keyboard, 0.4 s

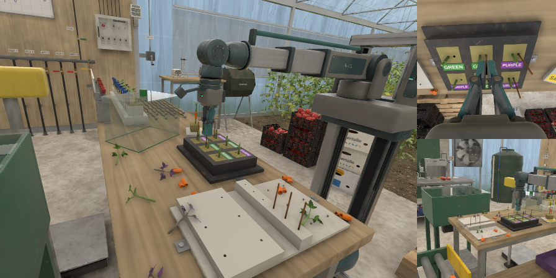R 10 212 641, 0 100 0, -47 0 88, 2. Camera 1174, 2 35 94, 100 -7 0

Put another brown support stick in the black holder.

> z15
